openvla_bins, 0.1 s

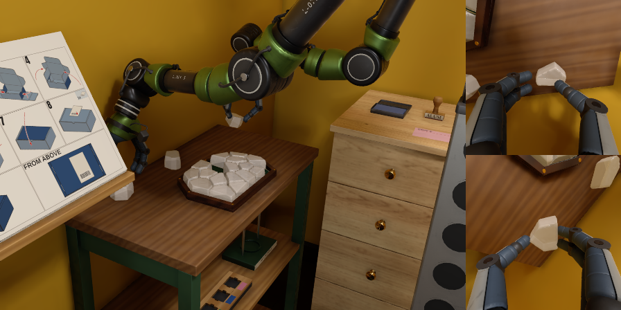R 16 -123 1549, -39 85 36, -88 -24 -40, 40, tips 0 -29 145, 12 28 147, -12 28 147. L -264 38 1265, 0 90 44, -71 31 -63, 35, tips 0 26 145, 12 -26 147, -12 -25 147. Base. Camera 641, 4 -91 -42

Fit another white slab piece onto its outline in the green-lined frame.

135 135 111 120 156 148 52 128 128 128 128 128 128 128 128 128 127 128 128 127 128 129 70 128 128 128 128 128 128 128 128 128 128 128 128
